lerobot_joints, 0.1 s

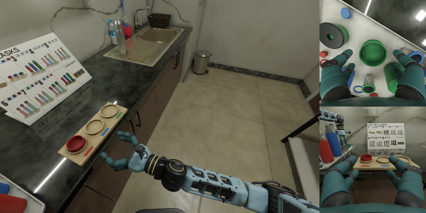R joints 19 28 -72 121 -31 -15 147, 340 153 937, 43 90 0, 90 -43 0, 69, tips 19 -42 131, 19 43 132, -19 42 131, -19 -43 132. L joints 119 99 -116 58 -95 89 -128, 273 731 909, 0 0 -100, 5 -100 0, 88, tips 19 52 131, 19 -52 131, -19 -52 131, -19 52 131. Torso joints 667. Base. Camera 131 0 1367, 68 -2 -74, -3 -100 0
{"right_j1.pos": 19.2, "right_j2.pos": 28.1, "right_j3.pos": -72.4, "right_j4.pos": 120.6, "right_j5.pos": -31.0, "right_j6.pos": -14.8, "right_j7.pos": 146.8, "right_grip.pos": 62, "right_thumb_x.pos": 18.6, "right_thumb_y.pos": -42.4, "right_thumb_z.pos": 131.2, "right_index_x.pos": 18.6, "right_index_y.pos": 42.7, "right_index_z.pos": 131.6, "right_middle_x.pos": -18.6, "right_middle_y.pos": 42.1, "right_middle_z.pos": 131.4, "right_ring_x.pos": -18.6, "right_ring_y.pos": -42.7, "right_ring_z.pos": 131.6, "left_j1.pos": 119.0, "left_j2.pos": 99.4, "left_j3.pos": -116.2, "left_j4.pos": 57.9, "left_j5.pos": -95.0, "left_j6.pos": 89.5, "left_j7.pos": -127.9, "left_grip.pos": 78, "left_thumb_x.pos": 18.7, "left_thumb_y.pos": 51.9, "left_thumb_z.pos": 131.1, "left_index_x.pos": 18.6, "left_index_y.pos": -51.8, "left_index_z.pos": 131.1, "left_middle_x.pos": -18.6, "left_middle_y.pos": -51.9, "left_middle_z.pos": 131.2, "left_ring_x.pos": -18.6, "left_ring_y.pos": 51.6, "left_ring_z.pos": 131.2, "t1.pos": 667.4, "forward.pos": 0.0, "left.pos": 0.0, "turn_left.pos": 0.0}

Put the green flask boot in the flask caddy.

{"right_j1.pos": 19.2, "right_j2.pos": 28.1, "right_j3.pos": -72.5, "right_j4.pos": 120.6, "right_j5.pos": -30.9, "right_j6.pos": -14.8, "right_j7.pos": 146.8, "right_grip.pos": 62, "right_thumb_x.pos": 18.6, "right_thumb_y.pos": -42.2, "right_thumb_z.pos": 131.2, "right_index_x.pos": 18.6, "right_index_y.pos": 42.9, "right_index_z.pos": 131.6, "right_middle_x.pos": -18.6, "right_middle_y.pos": 43.0, "right_middle_z.pos": 131.6, "right_ring_x.pos": -18.6, "right_ring_y.pos": -42.9, "right_ring_z.pos": 131.6, "left_j1.pos": 117.8, "left_j2.pos": 99.2, "left_j3.pos": -118.4, "left_j4.pos": 57.7, "left_j5.pos": -93.4, "left_j6.pos": 86.9, "left_j7.pos": -127.7, "left_grip.pos": 70, "left_thumb_x.pos": 18.7, "left_thumb_y.pos": 46.9, "left_thumb_z.pos": 131.1, "left_index_x.pos": 18.6, "left_index_y.pos": -46.8, "left_index_z.pos": 131.1, "left_middle_x.pos": -18.6, "left_middle_y.pos": -46.9, "left_middle_z.pos": 131.2, "left_ring_x.pos": -18.6, "left_ring_y.pos": 46.6, "left_ring_z.pos": 131.2, "t1.pos": 667.3, "forward.pos": 0.0, "left.pos": 0.0, "turn_left.pos": 0.0}
